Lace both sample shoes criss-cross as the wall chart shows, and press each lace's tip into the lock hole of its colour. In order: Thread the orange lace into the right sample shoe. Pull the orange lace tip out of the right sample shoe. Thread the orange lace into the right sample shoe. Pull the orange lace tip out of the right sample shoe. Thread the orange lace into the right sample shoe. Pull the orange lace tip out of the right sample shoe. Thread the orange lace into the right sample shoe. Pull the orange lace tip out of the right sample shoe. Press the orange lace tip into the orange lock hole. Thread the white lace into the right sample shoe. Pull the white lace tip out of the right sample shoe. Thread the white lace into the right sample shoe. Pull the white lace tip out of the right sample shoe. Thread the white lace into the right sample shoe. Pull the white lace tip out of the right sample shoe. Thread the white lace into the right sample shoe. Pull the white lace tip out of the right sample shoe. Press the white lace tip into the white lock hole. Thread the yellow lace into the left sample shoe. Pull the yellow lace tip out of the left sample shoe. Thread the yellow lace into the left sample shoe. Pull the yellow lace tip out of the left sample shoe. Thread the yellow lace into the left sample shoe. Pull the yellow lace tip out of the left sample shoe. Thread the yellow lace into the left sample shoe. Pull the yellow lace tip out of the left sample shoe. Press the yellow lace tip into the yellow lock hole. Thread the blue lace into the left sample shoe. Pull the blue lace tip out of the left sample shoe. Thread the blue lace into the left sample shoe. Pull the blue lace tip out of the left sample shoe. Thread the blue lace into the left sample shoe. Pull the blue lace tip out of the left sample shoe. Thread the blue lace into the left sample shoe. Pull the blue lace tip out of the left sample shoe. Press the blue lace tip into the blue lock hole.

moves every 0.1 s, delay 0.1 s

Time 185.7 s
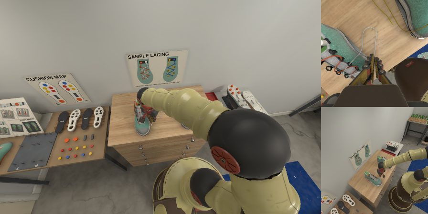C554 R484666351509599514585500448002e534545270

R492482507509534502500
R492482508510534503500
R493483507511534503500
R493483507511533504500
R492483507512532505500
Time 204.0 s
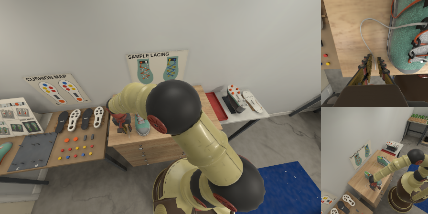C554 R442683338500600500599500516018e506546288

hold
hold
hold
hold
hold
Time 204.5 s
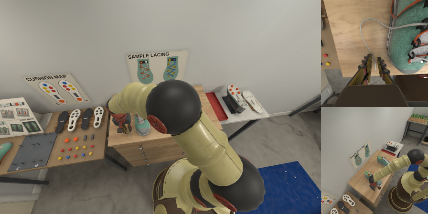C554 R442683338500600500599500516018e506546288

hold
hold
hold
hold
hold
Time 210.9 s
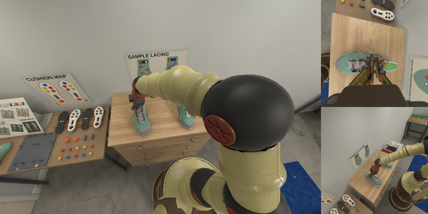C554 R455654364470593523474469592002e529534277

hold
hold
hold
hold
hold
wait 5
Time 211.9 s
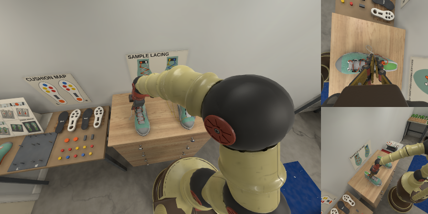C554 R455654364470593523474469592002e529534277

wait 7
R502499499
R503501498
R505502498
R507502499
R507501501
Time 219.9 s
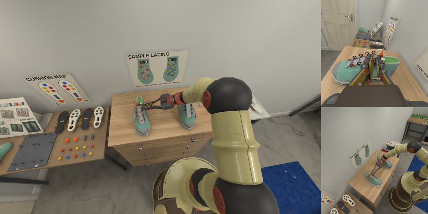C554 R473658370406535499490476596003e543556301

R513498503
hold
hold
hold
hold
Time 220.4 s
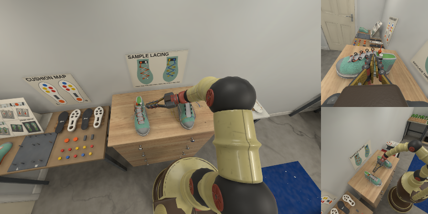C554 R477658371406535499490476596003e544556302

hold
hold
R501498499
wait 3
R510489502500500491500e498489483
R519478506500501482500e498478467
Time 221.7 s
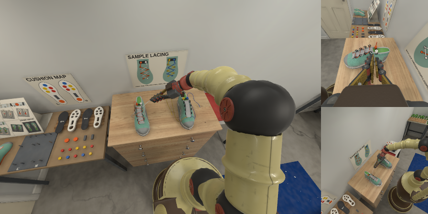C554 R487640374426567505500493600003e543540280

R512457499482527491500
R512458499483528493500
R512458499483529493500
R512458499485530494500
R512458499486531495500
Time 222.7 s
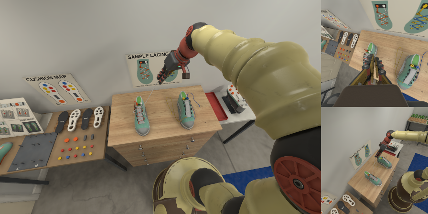C554 R498599374460588526587528540003e544528253

R502483520496516500500
R497495529498508500500
R495503530
R495516520501501498500
R495528507502500496500
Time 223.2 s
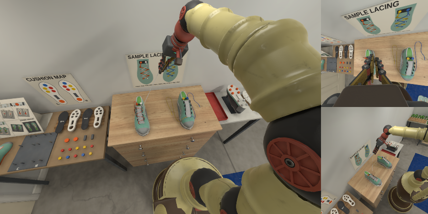C554 R498594385467590528594529520003e542527264

R495543493502501494500
R495553485502501492500
R495561481502501490500
R494562480502501490500
R494563479501502491500
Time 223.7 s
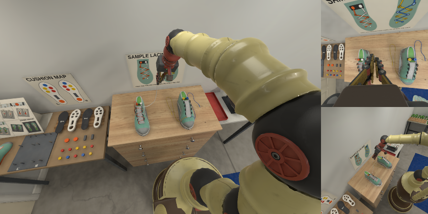C554 R494619381480593532597515519003e541530264

R495561477501502492500
R496558474501501493500
R497555470501500495500
R499551468500500497500
R500547466500500498500
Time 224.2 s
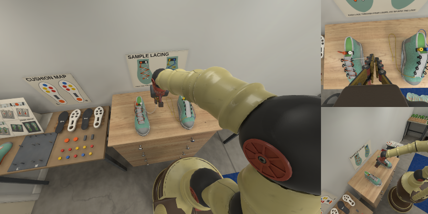C554 R491651369493594534599502516003e539533266

R500544465
R500543463
R501542463
R502540464
R502532467
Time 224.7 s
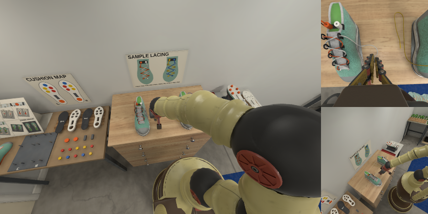C554 R491674351495594535599500516003e538538265

R502523470
R504513473
R505507476499500500514
R504503485499500500512
hold
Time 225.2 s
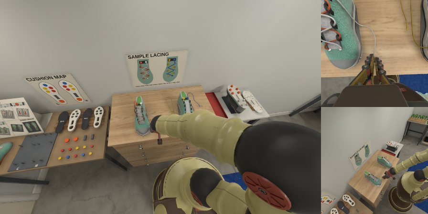C554 R492683338494594535599500516003e541541260

hold
hold
hold
R502498501498500500500
R501497508492500498500e488498516
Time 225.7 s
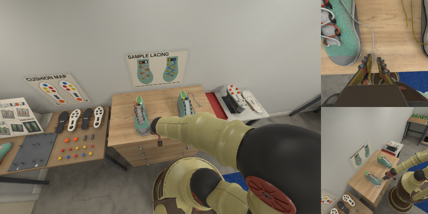C554 R492683337494594534599500516018e540540261

R500496516484501497500
R497496521479501497500
R496498521478500497500
R498500515484499498500
R500500507492500499500
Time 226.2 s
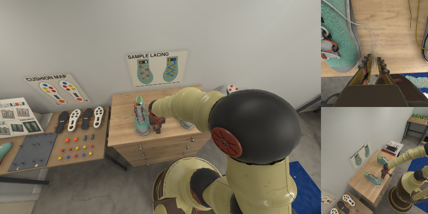C554 R491682344499600505599500516018e530539280

R502500500497500500500
hold
hold
hold
hold
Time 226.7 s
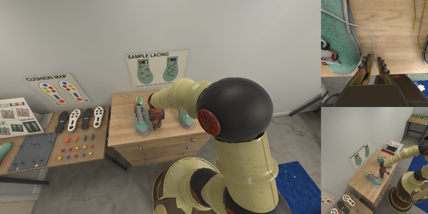C554 R491682346500600500599500516018e529540282

hold
R502499500
hold
R501499500
hold
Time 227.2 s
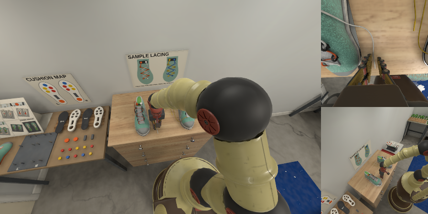C554 R491683346500600500599500516018e529540282

hold
hold
R502504496501496500500
R502509493501493500500
R502511493500494500500
R501509497
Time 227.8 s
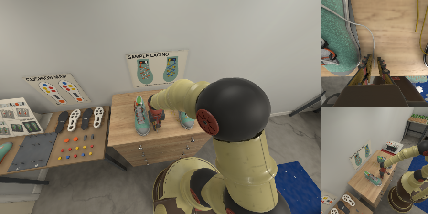C554 R491685344500600501598500522018e528540283

hold
R501503500500500500491
R501503500500500500491
R501503500500500500491
hold
hold
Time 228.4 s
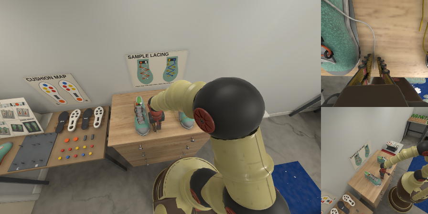C554 R490686344500600500597500523018e528541284

hold
R501502500500500500488
hold
hold
R502501499
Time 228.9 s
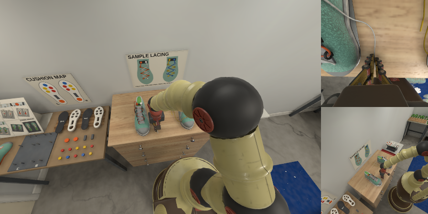C554 R490687344500600500597500523003e528541284

hold
hold
hold
hold
R501490500501500501500
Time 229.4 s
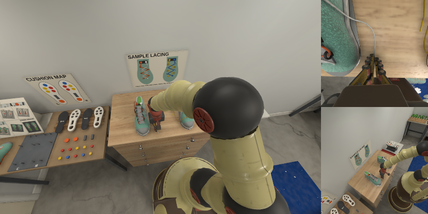C554 R490687344500600500597500523002e528541284

R500478501502498503500
R498468507504492511500e518491476
R496466511506485519500
R495467515509482523500
R495467517512482523500
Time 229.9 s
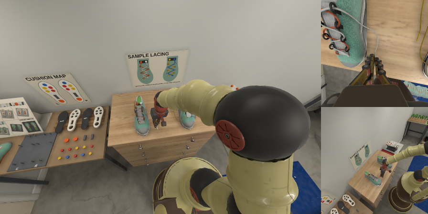C554 R488672348477597507589519541002e537537272

R494470517514483523500
R493470518516483523500
R492472519517483523500
R492474520519484523500
R491478521521485523500
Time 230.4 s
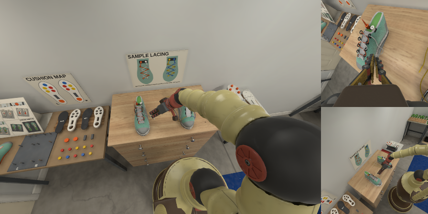C554 R484658358437576518561534572002e542543264

R490481521522487523500
R489482522523488523500
R489482523524490522500
R489482522525492522500
R488484521525494521500e500525531
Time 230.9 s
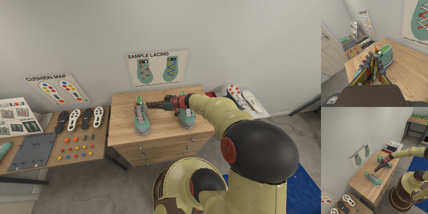C554 R478648369410536525533517593002e543556272

R484490518520496517500e498517535
R478496516514498512500e495510534
R476501511507499506500
R478505506
R486504502
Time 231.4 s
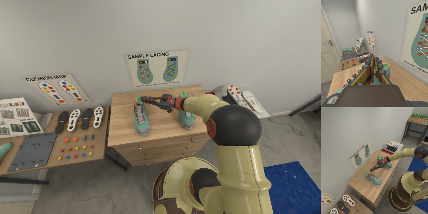C554 R468647376405514527528502596002e541563285

R494503499
R499501498
R500501498
R500500499
hold
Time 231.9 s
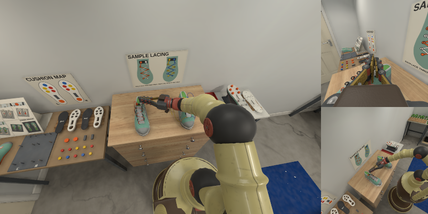C554 R466648377405514527528502596002e540563286

hold
hold
hold
hold
hold
hold
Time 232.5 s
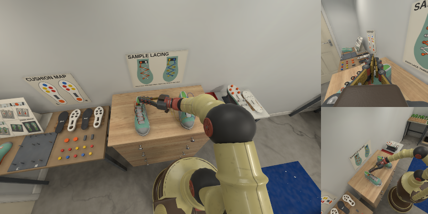C554 R466648377405514527528502596002e540563286

hold
hold
hold
hold
hold
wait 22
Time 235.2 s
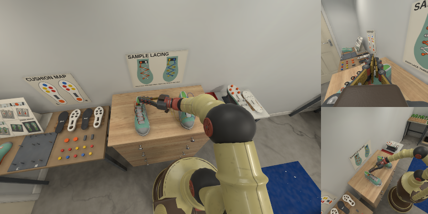C554 R466648377405514527528502596002e540563286

hold
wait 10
R502500499
hold
R502502499
R501502499
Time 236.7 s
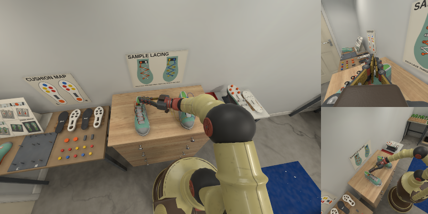C554 R466648377405514527528502596002e540563286

R501504499
R501504499
R502504499
R502503499
R502503499
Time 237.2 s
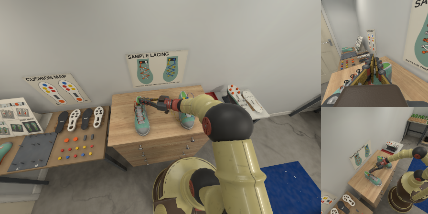C554 R466651376405514527528502596002e540565288

R502503499
R502502499
R502501499
R502501499
R502502499
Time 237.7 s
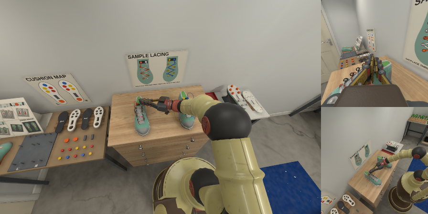C554 R466652376405514527528502596002e540566289

R501502500
R501502500
hold
hold
R501499499500500500500
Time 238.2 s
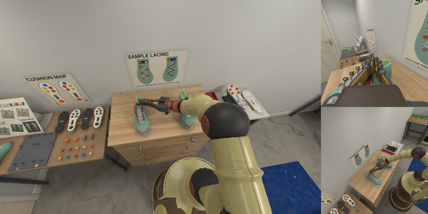C554 R466653377405514527527502596002e540566290

hold
hold
hold
hold
hold
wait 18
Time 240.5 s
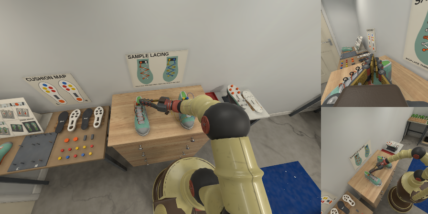C554 R466653377405514527528502596002e540566289

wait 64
R501499499500500500514
R501499499500500500512
hold
hold
hold
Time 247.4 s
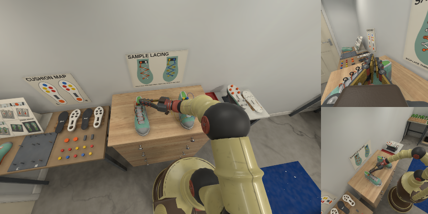C554 R466653376405514527528502596010e540566289

hold
R504497499
R513494496498500499500
R521489494495501496500
R520482494487502490500
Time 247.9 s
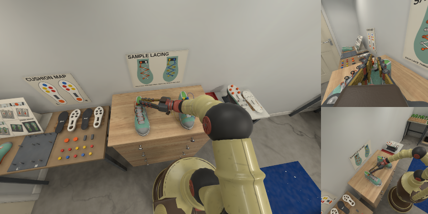C554 R470652375405517527528505596018e542563286

R513478496479504484500
R509476498475507480500
R509479500475509479500
R513484502475510479500
R519492505476512478500
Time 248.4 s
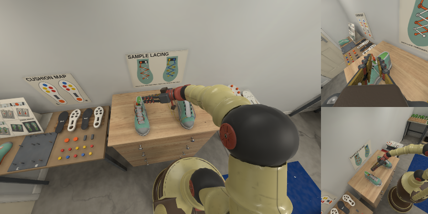C554 R475642375420556523545530584018e541545274

R529504509478513478500
R537515513479515478500
R542524515480516478500
R544526516482517477500
R545528516484519476500
